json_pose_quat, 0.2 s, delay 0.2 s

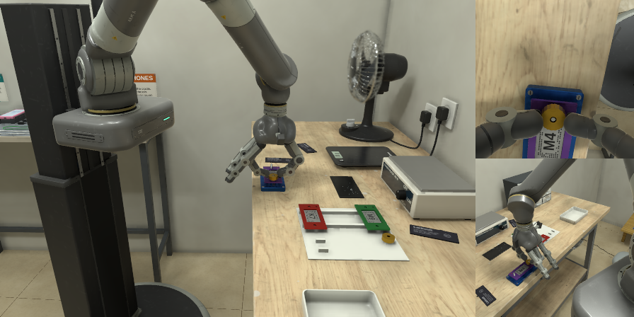R 473 124 40, 0 0 -100, -93 -38 0, 19, tips 0 -23 158, 30 119 162, 0 19 159, -30 118 162. Camera 705 -758 459, -33 87 -38, 94 35 -1
{"arm": {"position": [0.473, 0.124, 0.040], "rotation": [0.000, 0.829, -0.559, -0.001], "gripper": 0.019, "thumb": [0.000, -0.023, 0.158], "index": [0.030, 0.119, 0.162], "middle": [0.000, 0.019, 0.159], "ring": [-0.030, 0.118, 0.162]}}

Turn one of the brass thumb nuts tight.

{"arm": {"position": [0.473, 0.126, 0.040], "rotation": [0.000, 0.530, -0.848, 0.000], "gripper": 0.003, "thumb": [0.000, -0.020, 0.157], "index": [0.030, 0.114, 0.166], "middle": [0.000, 0.016, 0.159], "ring": [-0.030, 0.114, 0.166]}}
